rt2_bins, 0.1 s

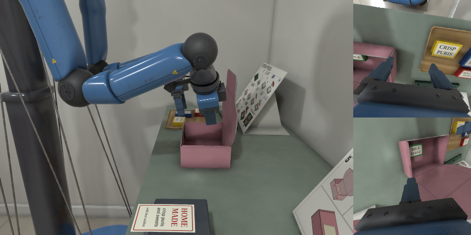R 512 -176 182, 16 50 -85, -7 87 49, 0. L 417 182 108, 21 -2 -98, 5 100 -1, 94. Base. Camera 464 -837 401, -7 95 -31, 100 7 -1

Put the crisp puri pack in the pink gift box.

0 128 128 128 128 128 128 251 124 144 125 128 128 127 0 128 128 128
